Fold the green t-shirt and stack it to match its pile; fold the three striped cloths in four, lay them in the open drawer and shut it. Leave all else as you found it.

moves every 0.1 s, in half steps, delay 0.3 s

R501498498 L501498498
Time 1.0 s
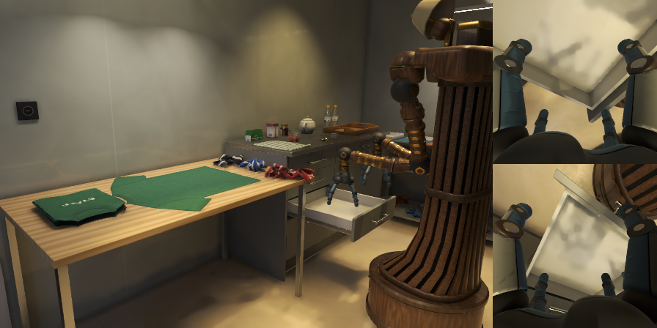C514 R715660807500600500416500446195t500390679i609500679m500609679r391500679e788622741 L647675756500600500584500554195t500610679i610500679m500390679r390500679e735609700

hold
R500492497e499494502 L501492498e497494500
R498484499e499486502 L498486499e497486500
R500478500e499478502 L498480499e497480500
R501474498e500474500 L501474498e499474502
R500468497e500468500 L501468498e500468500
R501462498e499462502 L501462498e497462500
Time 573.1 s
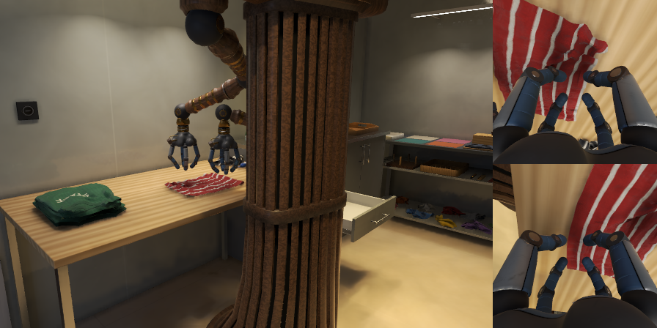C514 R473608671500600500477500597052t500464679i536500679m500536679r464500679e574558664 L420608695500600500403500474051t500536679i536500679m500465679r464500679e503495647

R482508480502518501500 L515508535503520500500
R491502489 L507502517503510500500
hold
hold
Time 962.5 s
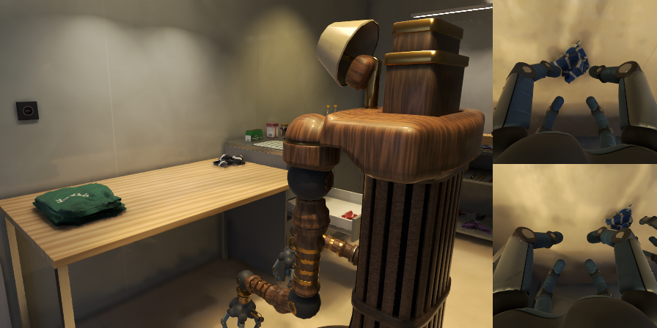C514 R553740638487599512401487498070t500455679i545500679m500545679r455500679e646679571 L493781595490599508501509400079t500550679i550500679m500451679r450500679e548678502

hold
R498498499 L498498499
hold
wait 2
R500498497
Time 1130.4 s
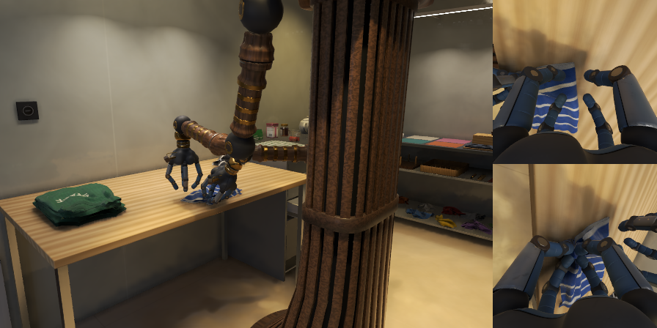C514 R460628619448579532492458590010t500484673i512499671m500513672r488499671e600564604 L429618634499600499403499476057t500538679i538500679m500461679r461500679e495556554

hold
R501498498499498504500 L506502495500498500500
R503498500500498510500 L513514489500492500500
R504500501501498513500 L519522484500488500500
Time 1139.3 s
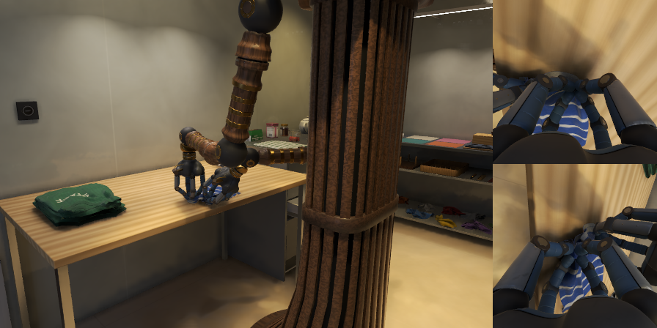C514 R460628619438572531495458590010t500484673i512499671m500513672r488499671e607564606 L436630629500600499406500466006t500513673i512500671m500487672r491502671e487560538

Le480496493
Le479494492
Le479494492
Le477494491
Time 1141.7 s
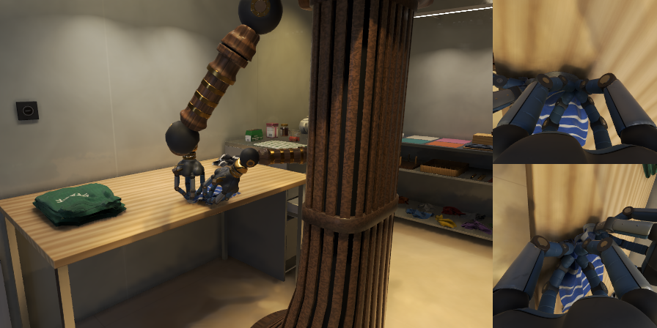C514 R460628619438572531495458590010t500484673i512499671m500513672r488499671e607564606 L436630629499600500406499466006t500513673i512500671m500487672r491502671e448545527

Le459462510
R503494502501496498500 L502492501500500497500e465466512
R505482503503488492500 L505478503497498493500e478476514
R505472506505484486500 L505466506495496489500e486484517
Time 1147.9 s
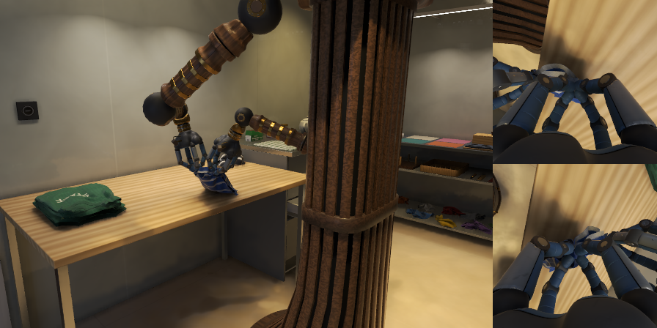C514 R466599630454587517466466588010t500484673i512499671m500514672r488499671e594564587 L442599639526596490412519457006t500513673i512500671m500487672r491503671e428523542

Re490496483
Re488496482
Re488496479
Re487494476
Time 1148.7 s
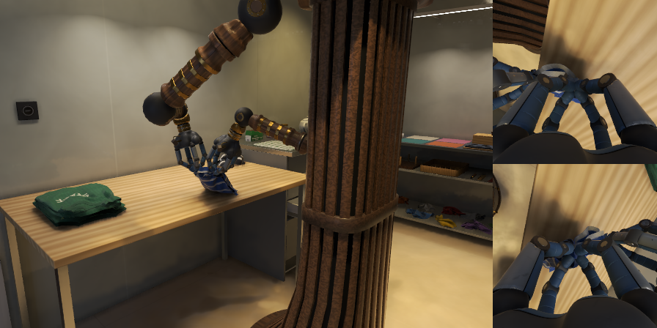C514 R466599630454587517466466588010t500484673i512499671m500514672r488499671e590562576 L442599639526596490412519457006t500513673i512500671m500487672r491503671e428523542

R518456527497484493500 L512456511497484493500
R517454524497484493500 L510454510497484493500
R515452523497484493500 L509454509499484494500i473500479
R515454523497484493500 L509454509500484493500
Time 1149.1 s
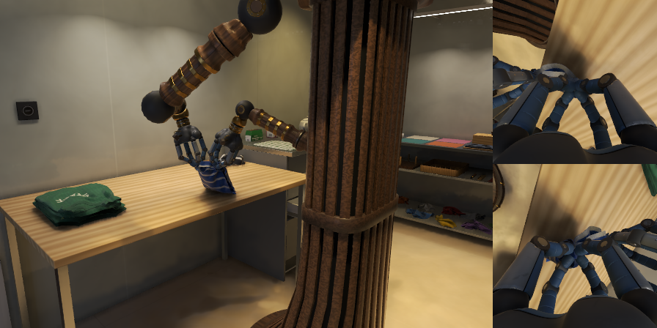C514 R468592634456589513458467585010t500484673i512499671m500514672r488499671e588563580 L443592641530595492417522449006t500513673i511500671m500487672r491503671e427522542

R517454524497484493500 L510454507499486492500
R518456520499478494500 L514456500499480494500
R517456517500472497500 L519458491498474499500e498504479
R518456516500470497500 L519456484500472500500e498508472
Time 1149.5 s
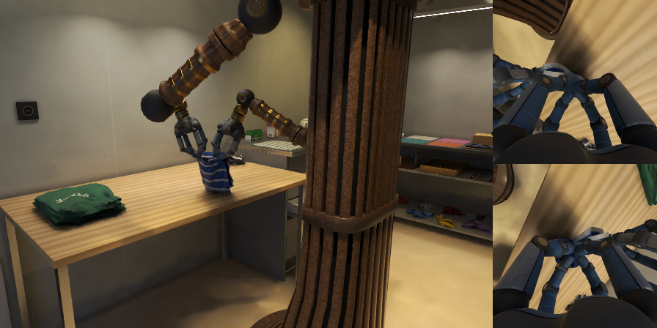C514 R471583639459591507448470580010t500484673i512499671m500514672r488499671e586564596 L444583643535594495424525440006t500513673i511500671m500487672r491503671e427521542

R520456514498470499500e498490586 L520456482500470500500e502514470
R518458516498470499500e499488585 L520458482500470497500e505516472
R517458517500470497500 L520458482500470497500e506514475
R516458516501470498500 L522458483500470500500e499504474
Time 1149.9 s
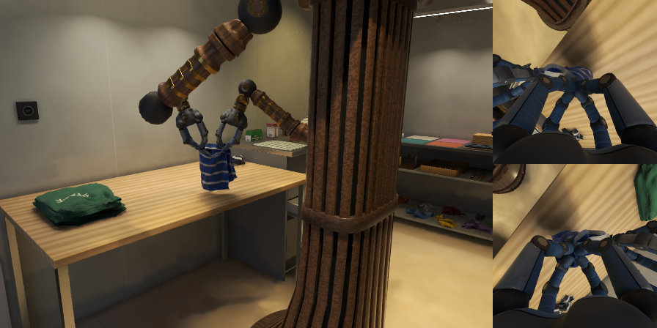C514 R474572643461592498430472566010t500484673i512499671m500514672r488499671e585563612 L448572641537593503439526425006t500513673i511500671m500487672r491503671e426522538

R517458514500470500500 L522458483500470500500e486488475
R514468508502470501500 L522468479502472501500e492496467
R512484501503472502500 L524484473506472502500e512520459
R511492495505474503500 L526494470506470502500
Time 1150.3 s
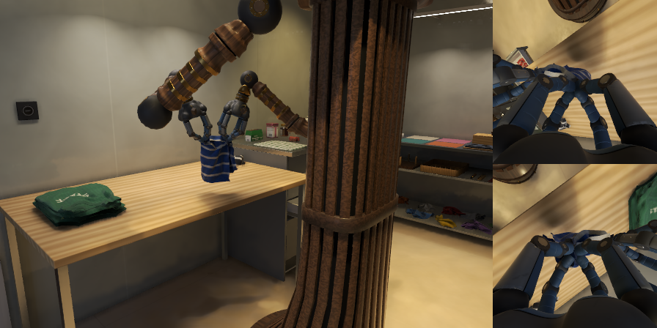C514 R478563646464593490417472548010t500484673i512499671m500514672r488499671e584561628 L452563638535593512459526413006t500513673i511500671m500487672r491503671e427525530

R512492494507474505500 L526494470507470505500
R512494494508474506500e512494518 L528494471507472505500
R511494495507474505500e518490533 L528494471507472505500
R510494497507474505500e519486543 L528494471507472505500
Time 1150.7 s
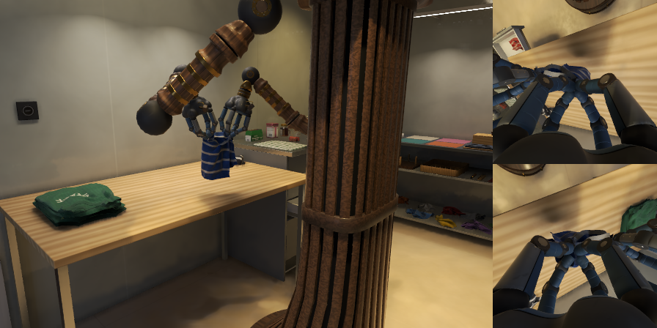C514 R480559646464592485409469529010t500484673i512499671m500514672r488499671e584559635 L457559633529593523479529407006t500513673i511500671m500487672r491503671e429529521

R510494497507474505500e521484547 L527494472507472505500
R510496497505482503500e517486534 L518494481505480503500
R506498499502492501500 L509496491502492501500
hold
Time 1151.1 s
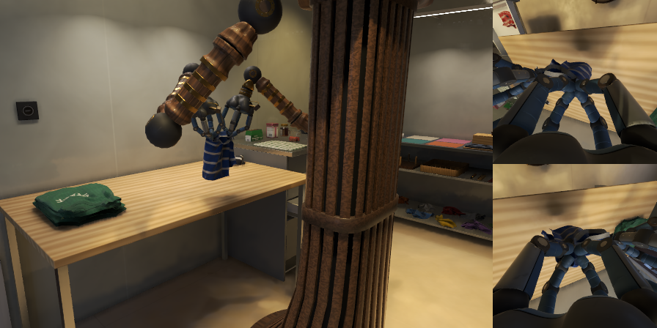C514 R482558645464592484407465508010t500484673i512499671m501514672r489499671e588557640 L462558627519592534499535406006t500513673i511500671m499487672r491503671e438538511

hold
R501498498
hold
hold
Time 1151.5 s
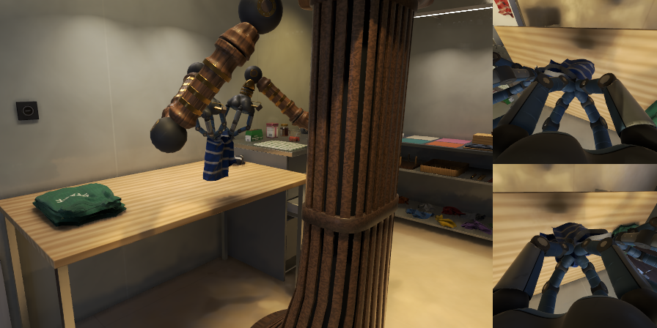C514 R483558645464592483407464502010t500484673i512499671m501514672r489499671e590555644 L464558625516592536505536407006t500513673i511500671m499487672r491503671e442541508

R505498496
hold
hold
hold
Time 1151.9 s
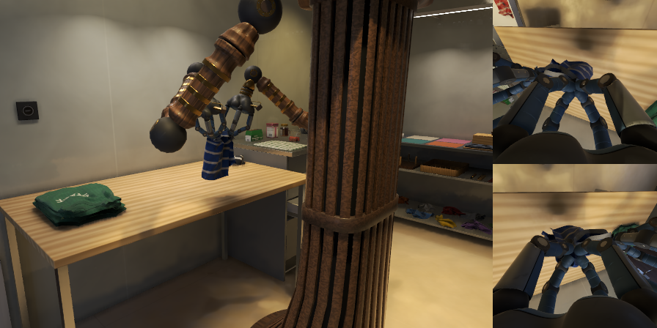C514 R483558645464592483407464502010t500484673i512499671m501514672r489499671e590555644 L464558625516592536504536407006t500513673i511500671m499487672r491503671e442541508

hold
hold
hold
hold
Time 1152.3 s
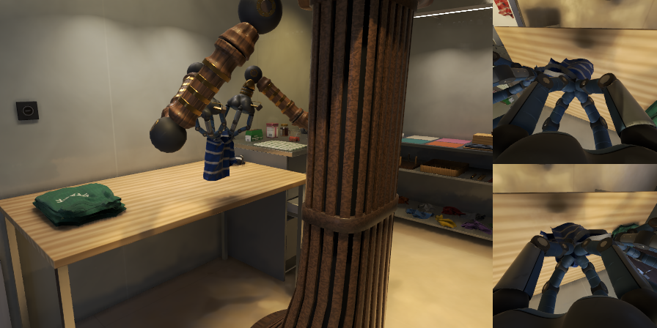C514 R483558645464592483407464502010t500484673i512499671m501514672r489499671e590556644 L464558625516592536504536407006t500513673i511500671m499487672r491503671e442541508

hold
hold
hold
hold
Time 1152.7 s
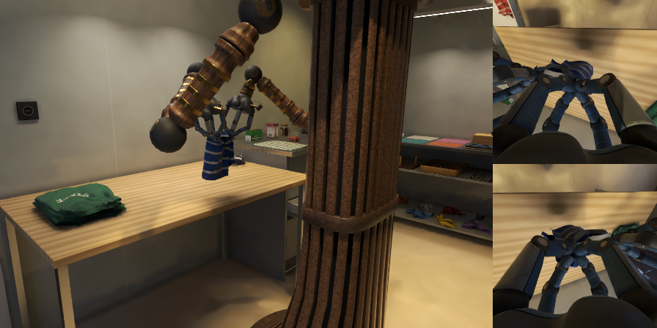C514 R483558645464592483407464502010t500484673i512499671m501514672r489499671e590556644 L464558625516592536504536407006t500513673i511500671m499487672r491503671e442541508

hold
hold
hold
hold
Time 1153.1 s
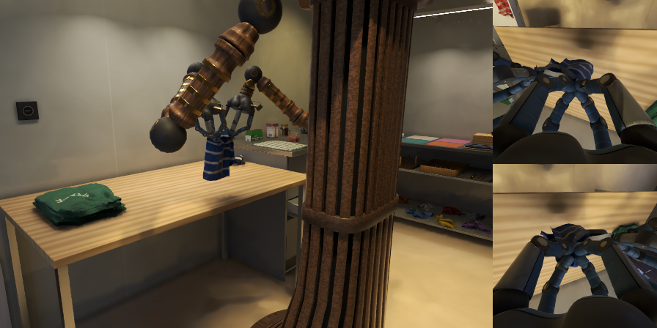C514 R483558645464592483407464502010t500484673i512499671m501514672r489499671e590556644 L464558625516592536504536407006t500513673i511500671m499487672r491503671e442541508

hold
hold
hold
hold
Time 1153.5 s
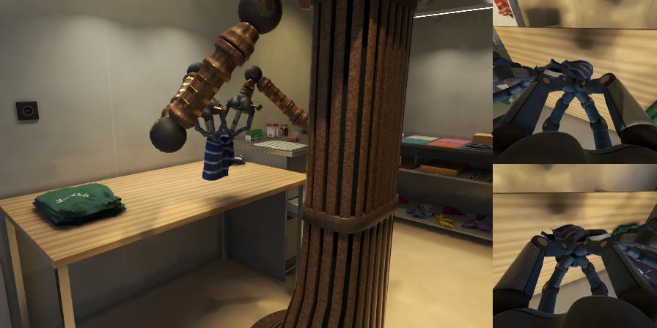C514 R483558645464592483407464502010t500484673i512499671m501514672r489499671e590556644 L464558625516592536504536407006t500513673i511500671m499487672r491503671e442541508

hold
hold
hold
hold
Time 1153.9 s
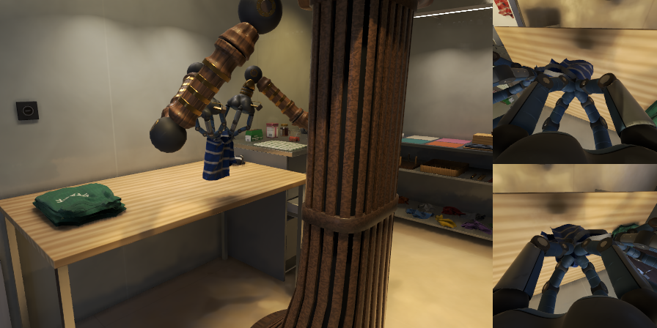C514 R483558645464592483407464502010t500484673i512499671m501514672r489499671e590556644 L464558625516592536504536407006t500513673i511500671m499487672r491503671e442541508

hold
hold
hold
hold
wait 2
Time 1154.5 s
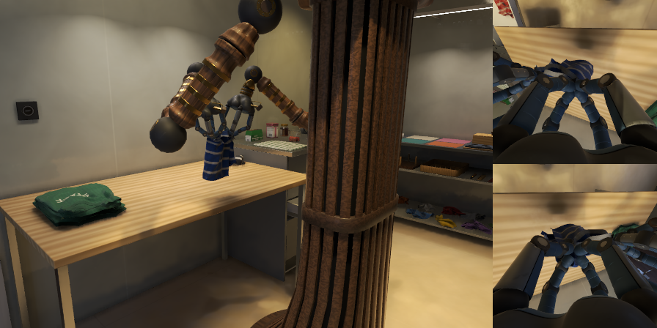C514 R483558645464592483407464502010t500484673i512499671m501514672r489499671e590556644 L464558625516592536504536407006t500513673i511500671m499487672r491503671e442541508

B499497500
B496491500
B492484500
B488477500
B484469500
B481463500
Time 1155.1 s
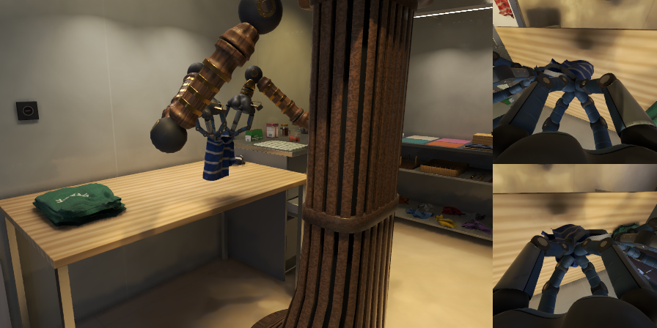C514 R484558645465592483407464502010t500484673i512499671m501514672r489499671e592556645 L465558626516592536505536407006t500513673i511500671m499487672r491503671e444541509

B478458500
B476453500
B474448501
B472445501
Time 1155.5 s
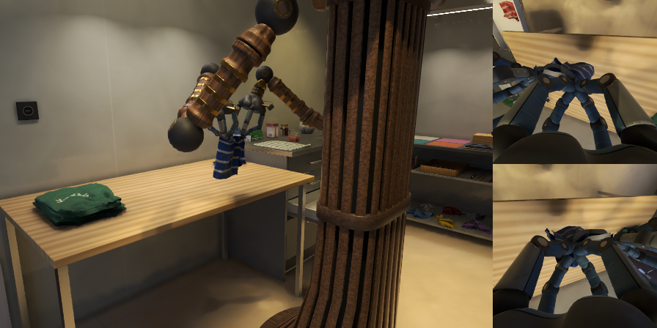C514 R498558650464592483407464502010t500484673i512499671m501514672r489499671e606556649 L479558630516592536504536407006t500513673i511500671m499487672r491503671e458541514

B471442500
B470440500
B469439500
B468439500
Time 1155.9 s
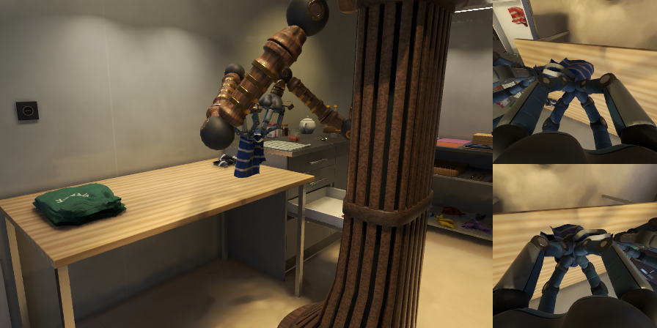C514 R522558658464592483407464502010t500484673i512499671m501514672r489499671e630556658 L503558639516592536505536407006t500513673i511500671m499487672r491503671e482541521

B469440500
B470441501
B471443501
B473447500
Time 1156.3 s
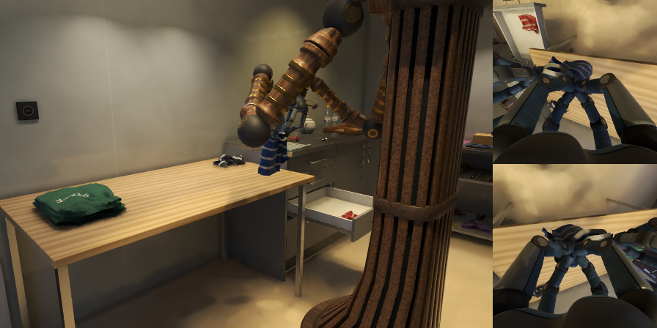C514 R552558668464592483407464502010t500484673i512499671m501514672r489499671e659556668 L532558649516592536505536407006t500513673i511500671m499487672r491503671e511541531

B475451500
B477455500
B480460500
B483467500
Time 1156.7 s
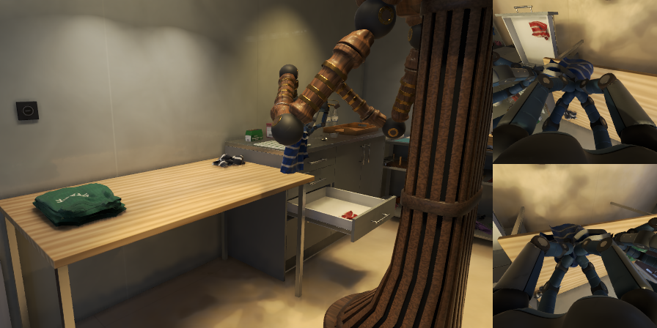C514 R579558677464592482407464502010t500484673i512499671m501514672r489499671e686556677 L560557658516592536505536407006t500513673i511500671m499487672r491503671e538541540

B487474500
B490480500
B493487500
B497494500
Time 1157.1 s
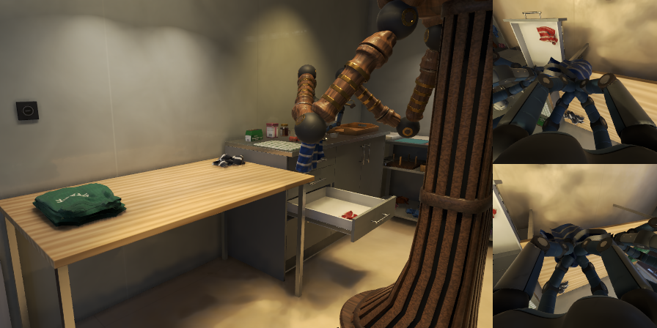C514 R598558684464592482407464502010t500484673i512499671m501514672r489499671e705556683 L579557665516592536505536407006t500513673i511500671m499487672r491503671e557541547

B499497500
B499493500
B497486500
B496479500
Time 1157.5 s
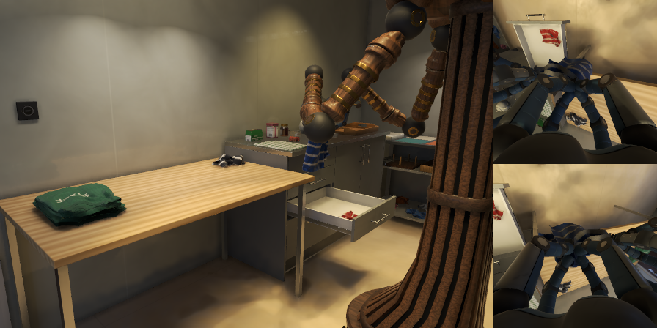C514 R605558686464592482407464502010t500484673i512499671m501514672r489499671e712556686 L586557667516592536505536407006t500513673i511500671m499487672r491503671e564541549

B494473500
B493468500
B492463500
B491458500
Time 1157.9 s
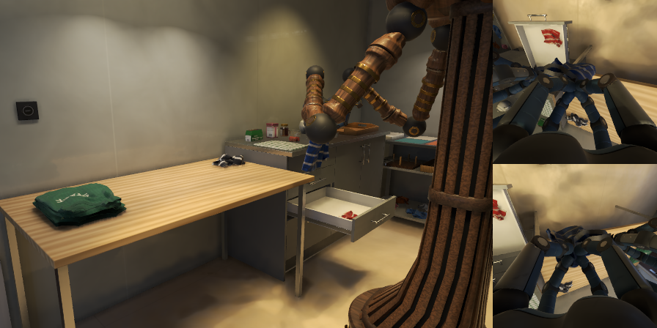C514 R608558689465592483407464501010t500484673i512499671m501514672r489499671e716556689 L589558669516592537505536407006t500513673i511500671m499487672r491503671e568541552

B490453500
B489449500
B488445500
R504498501 B487442499
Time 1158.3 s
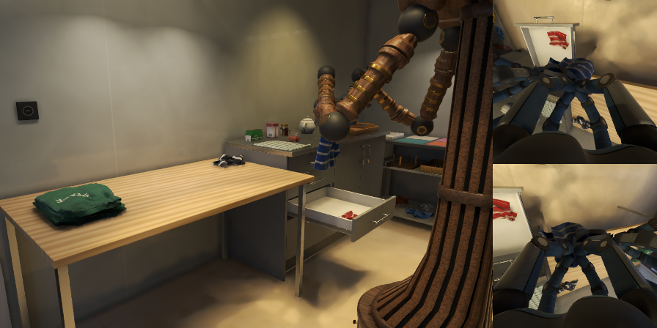C514 R623558698464592483407464502010t500484673i512499671m501514672r489499671e730556698 L604558679516592536505536407006t500513673i511500671m499487672r491503671e582541562

B487439499
B486436500
B486434500
B485433500
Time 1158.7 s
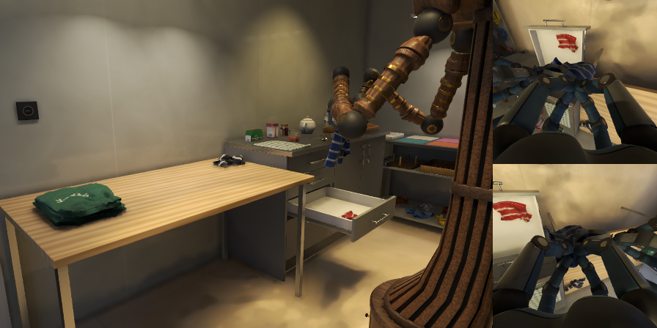C514 R643558712464592483407464502010t500484673i512499671m501514672r489499671e751556712 L624558693516592536505536407006t500513673i511500671m499487672r491503671e603541576

B485433500
B485432499
B486433499
B486434500
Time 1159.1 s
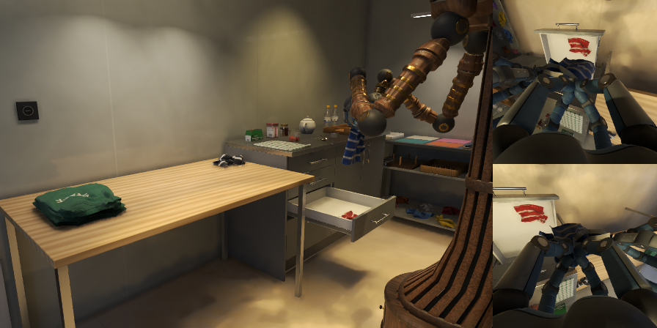C514 R669558729464592483407464502010t500484673i512499671m501514672r489499671e776556729 L649558710516592536505536407006t500513673i511500671m499487672r491503671e628541592

B486436500
B487438500
B487441500
B488444499
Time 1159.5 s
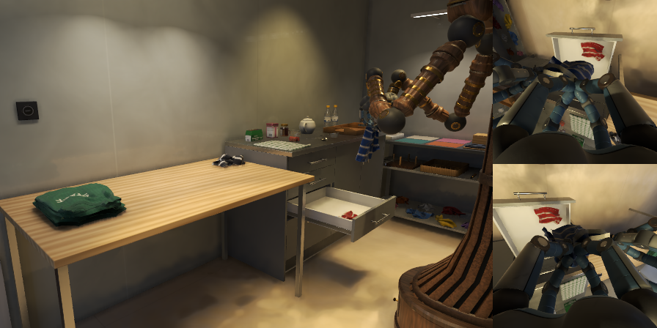C514 R695558747464592483407464502010t500484673i512499671m501514672r489499671e802556746 L676558727516592536504536407006t500513673i511500671m499487672r491503671e654541610

B489447499
B490451500
B490456500
B491462500
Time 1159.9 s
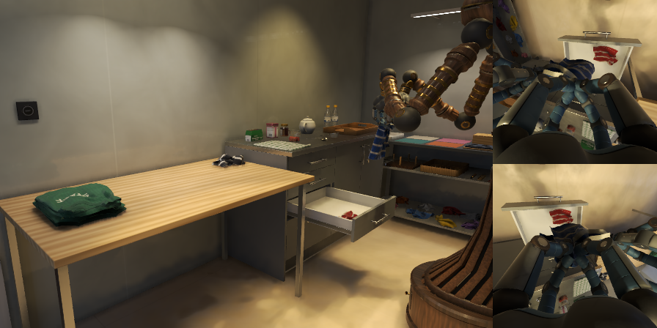C514 R715558760464592483407464502010t500484673i512499671m501514672r489499671e825556761 L696558741516592536504536407006t500513673i511500671m499487672r491503671e676541625

B493467500
B494472500
B495478500
B497484500
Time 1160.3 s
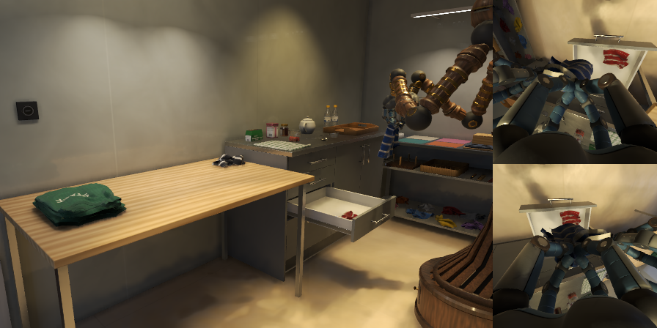C514 R735558774464592482407464502010t500484673i512499671m501514672r489499671e842556772 L716558754516592536504536407006t500513673i511500671m499487672r491503671e693541636

B498490500
hold
hold
hold
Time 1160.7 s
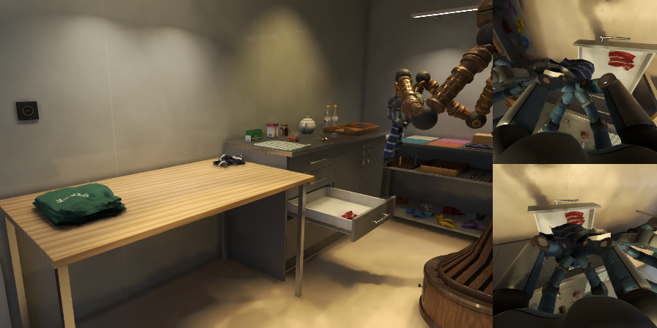C514 R744558779464592483407464502010t500484673i512499671m501514672r489499671e851556778 L725558760516592536504536407006t500513673i511500671m499487672r491503671e702541642

hold
hold
hold
hold
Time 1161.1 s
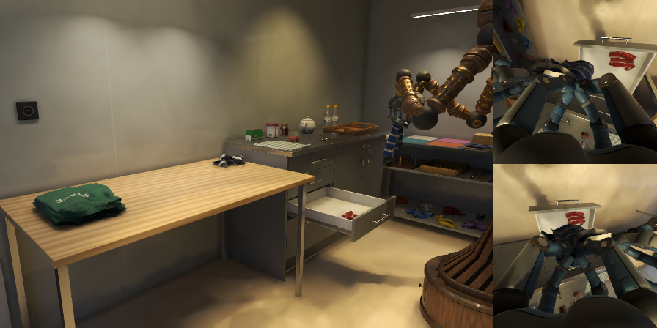C514 R744558779464592483407464502010t500484673i512499671m501514672r489499671e852556779 L725558760516592536504536407006t500513673i511500671m499487672r491503671e703541643

hold
R501504498 L501504498
R501512498e499512504 L501512498e499512502
R501520498e498522506 L501520498e498524503
